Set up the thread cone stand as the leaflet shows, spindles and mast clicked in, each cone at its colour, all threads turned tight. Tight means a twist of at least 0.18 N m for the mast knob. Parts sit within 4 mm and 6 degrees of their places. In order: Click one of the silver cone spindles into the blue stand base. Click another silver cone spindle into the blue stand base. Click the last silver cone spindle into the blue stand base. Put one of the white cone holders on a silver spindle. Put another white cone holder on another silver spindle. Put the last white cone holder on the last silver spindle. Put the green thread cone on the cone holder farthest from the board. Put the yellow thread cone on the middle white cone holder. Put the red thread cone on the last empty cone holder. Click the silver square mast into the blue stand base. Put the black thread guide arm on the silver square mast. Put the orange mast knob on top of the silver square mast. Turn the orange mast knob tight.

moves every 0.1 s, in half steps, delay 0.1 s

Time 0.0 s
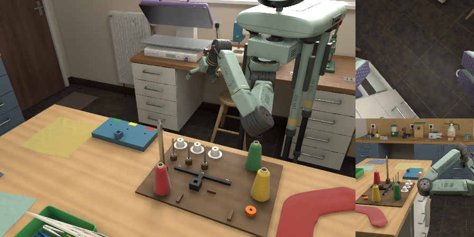C532 R523644578465580549592520532120e571645477

hold
R500496500
R500484500e500484500
R500476500e500476500
R500480500e503478500
Re500494500
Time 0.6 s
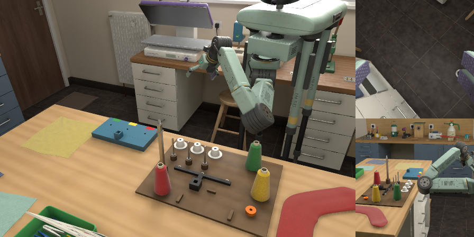C532 R523641578465580549592520532120e571642477

hold
hold
hold
hold
R500480500
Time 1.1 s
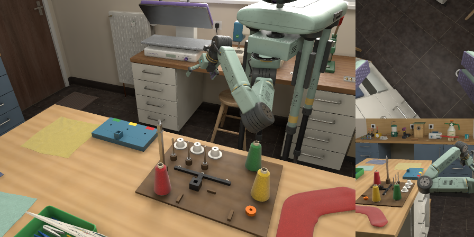C532 R523641578465580549592520532120e571641477

R500460500
R502442501
R502436501
R500442500
R499458502
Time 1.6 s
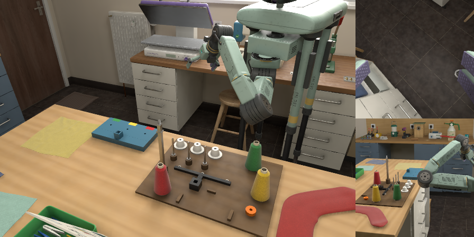C532 R523628578465580549592520532120e568632478

R499478502
R500492500
hold
hold
hold
B502497502
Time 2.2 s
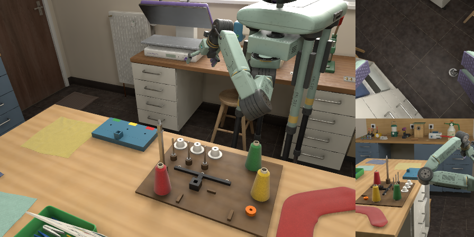C532 R523624578465580549592520532120e567628478

B506492506
R497500500 B510485510
B514479514
B518474517
B522470521
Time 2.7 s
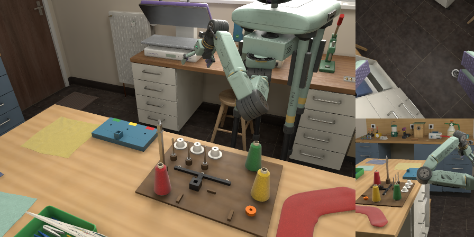C532 R516624575464580548591520535120e564628477

B525466524
B527463526
B529460527
B531458529
B530458529
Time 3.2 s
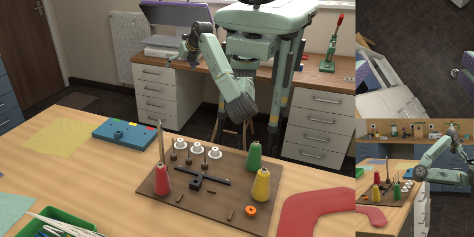C532 R495624566459580545588520544120e553628473

B530458529
B529460528
B528462527
B526464525
B523468521
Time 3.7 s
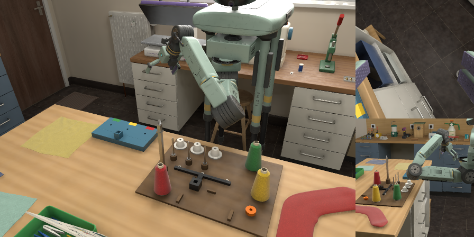C532 R473624554455580540583520553120e541628467

B520472519
B517477516
B512483512
B508489508
B504495504
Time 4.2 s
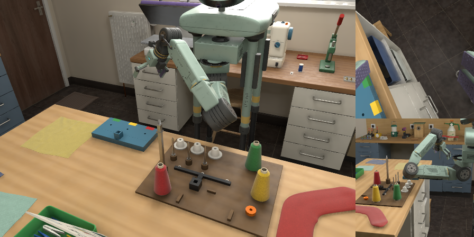C532 R462624546453580538580520557120e533628463

hold
hold
hold
hold
hold
hold
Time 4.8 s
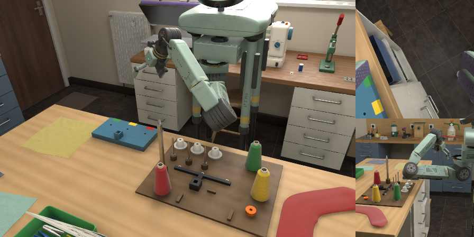C532 R461624545453580537579520558120e532628462

R506500479502488494460
R513500454504474485460
R520498429504460478460
R524500414505450474460
R526500409505444474460
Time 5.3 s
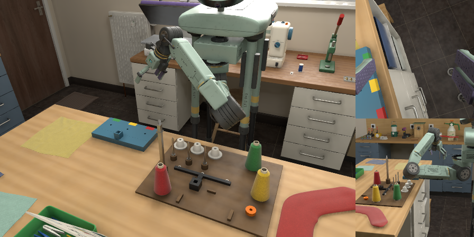C532 R464624534455584530567510574103e540626463

R527500404504442475460
R528500403504442478460
R528498403504440478460
R528498403502438481460
R528500403501436483462e576444539
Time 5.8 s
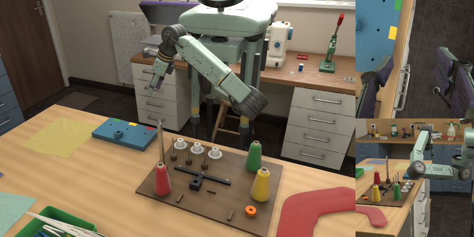C532 R471624509462592513521495598058e559619466

R528500403500436484500e575440544
R528498405499438489500
R527498404496438492500
R527498404496438492500
R527498404497436495500
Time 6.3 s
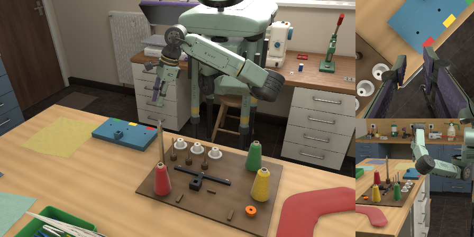C532 R478623486470595495469495595024e575608476

R527498404494436498500
R528498403493436499500e517476521
R527498404492438501500e507486511
R522504420490444503500e504490508
R516512437490452503500
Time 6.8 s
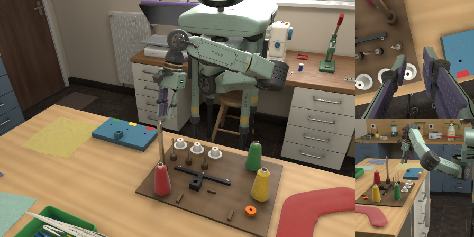C532 R486623461480595477422499562024e580601482

R509526459493470502500
R504534478
R502528491
hold
hold
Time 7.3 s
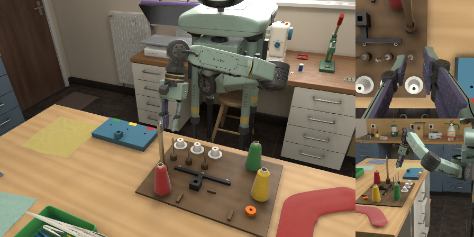C532 R489629451485594469410500543024e582601482

hold
R504518488
R508538481
R508558483
R503570492
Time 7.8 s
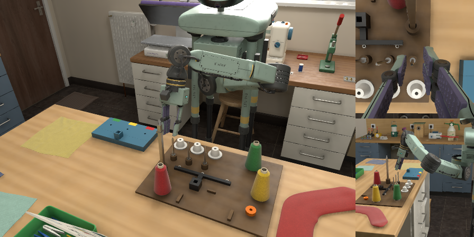C532 R490634449485594469410500543024e583604482

R501574498
R501572498
R501560498
R500542500
R500522503
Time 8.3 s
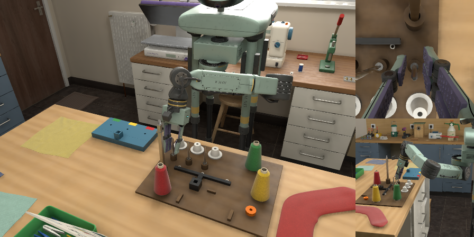C532 R490651448485594469410500543024e586612481

hold
R500500500
R500500500499500502476
hold
hold
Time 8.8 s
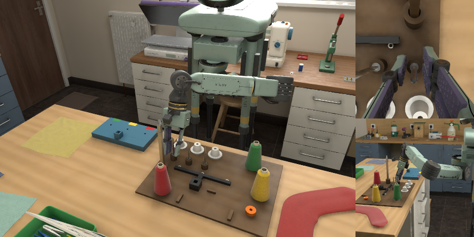C532 R490654448485594469410500543024e587613481

hold
hold
hold
hold
hold
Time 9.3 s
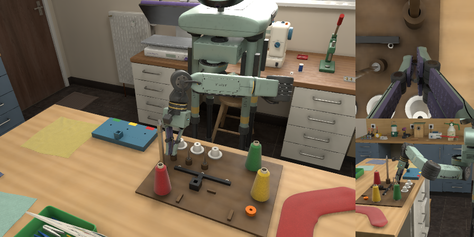C532 R490654448485594469410500543005e587613481

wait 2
R500474500
R495452503501502498500
R474446520501508498500
R452460539501516498500
R432478554501522498500e448484475
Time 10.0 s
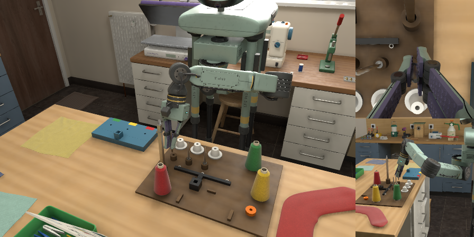C532 R488646450484594470411500545005e585609481

R421492565503524500500e439490470
R415500570503526500500e432490470
R413500572502528501500e430490473
R415500570502528501500e427490476
R415500570502528501500e422490480
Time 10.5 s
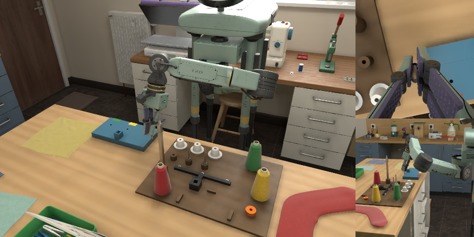C532 R468643466479595475423500564005e568605474

R416498569502528501500e420492483
R417498570500528503500
R416500572500528503500e410510483
R416500569500526503500e401528481
R413500569500526503500e400522488
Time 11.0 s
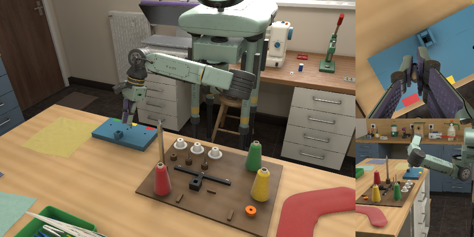C532 R445643485473594481442499581005e546603469

R420500567500526503500
R429504561499526504500
R441512550499522504500
R459526534500514503500
R476536517
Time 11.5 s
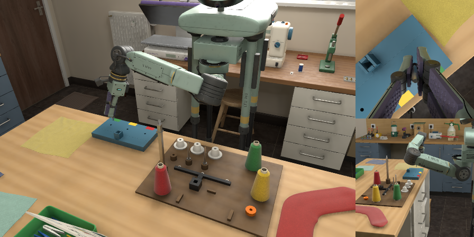C532 R425644501468594488462499592005e524606468

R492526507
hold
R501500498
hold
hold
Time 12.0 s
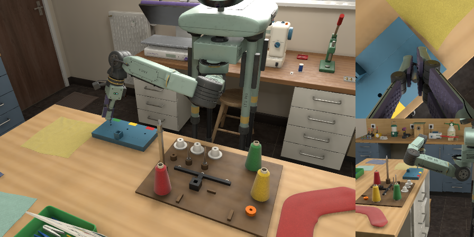C532 R422649503467594489464498593005e521608468

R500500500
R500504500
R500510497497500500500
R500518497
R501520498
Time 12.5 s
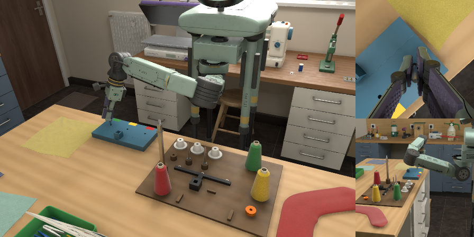C532 R422651503467594488464499593005e521608468

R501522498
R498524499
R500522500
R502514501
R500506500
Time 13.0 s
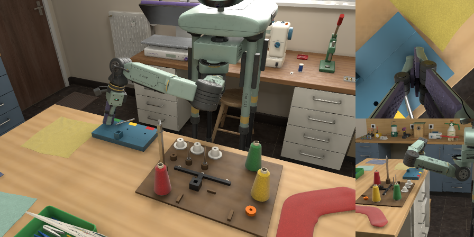C532 R422656503466593488464499593000e521610467

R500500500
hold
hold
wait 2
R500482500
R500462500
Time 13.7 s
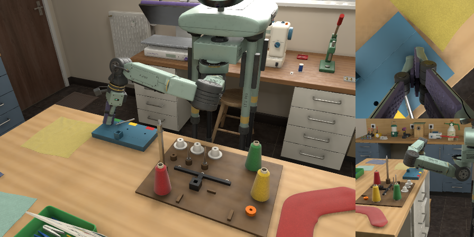C532 R422656503467594488464499593000e521610467

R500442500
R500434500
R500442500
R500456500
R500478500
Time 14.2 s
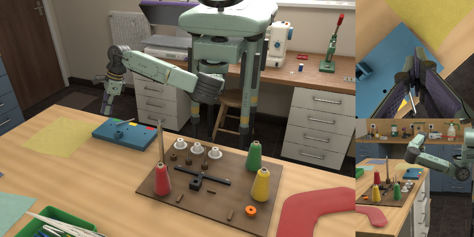C532 R422643503467594488464499593000e521604470

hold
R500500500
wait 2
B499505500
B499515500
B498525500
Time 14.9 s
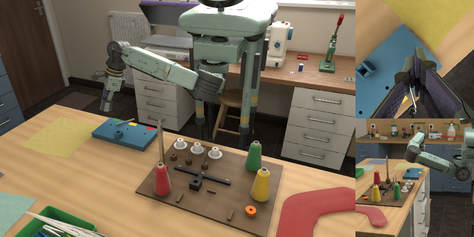C532 R423640503467594488464499593000e521603470

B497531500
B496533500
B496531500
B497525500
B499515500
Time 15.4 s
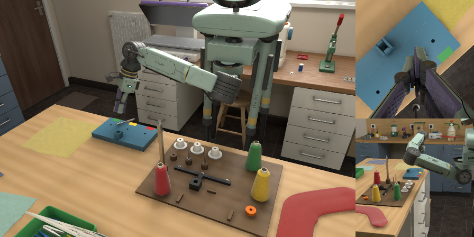C532 R439639497467594488464499593000e536603465

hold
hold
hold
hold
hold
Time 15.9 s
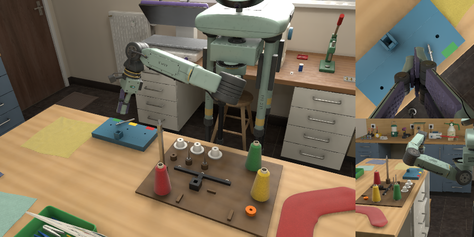C532 R440639497467594488464499593000e539603464

hold
R499500502495514496524
R499502504491530493500
R499502507486546489500
R498502509483556489500
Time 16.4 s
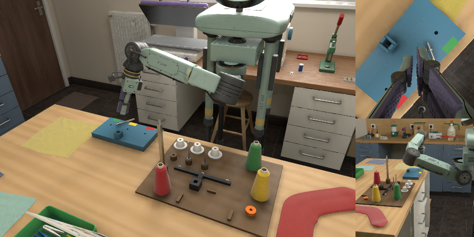C532 R441640497468594488477504597009e538603464

R498502509481564488500
R498502509483566486500
R498502509483564486500
R498502509483566486500
R498502509485564486500
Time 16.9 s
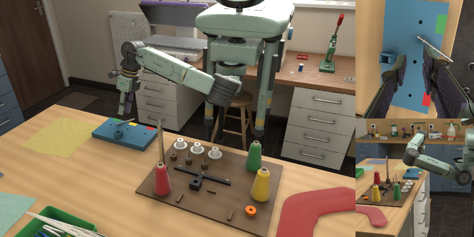C532 R440640499474596490535519592024e534605464

R498504509485566486500
R498504509485568486500
R498502509487566487500e475514503
R497502510489566489500
R498504509489568489500
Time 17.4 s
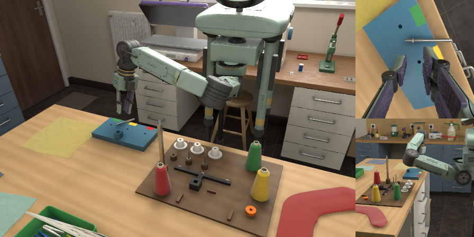C532 R440641502480598492583521551024e528607465

R499502507489566489500
R499502507489568489500
R498504509490568490500
R498504509491568488500e487496507
R498504506493568489500e493484509
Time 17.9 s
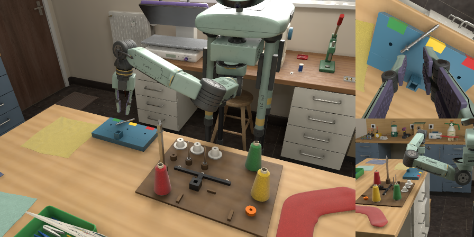C532 R439642504486599493599514492024e523610466

R498504506493568489500
R499504507495568491500
R499506507496568489500
R499506504496564489500e494486508
R498510506497560490500
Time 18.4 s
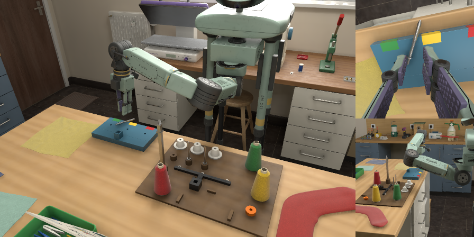C532 R439643505492600495576503435024e520610467

R499522507498538496500
R498536509
R498526506
hold
R502500501500500500500
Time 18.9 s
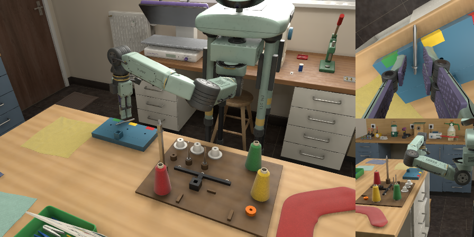C532 R438648507494600496559500420024e519610468

R500500500
R500502500
R500518500
R501536498
R501542498
R503536500
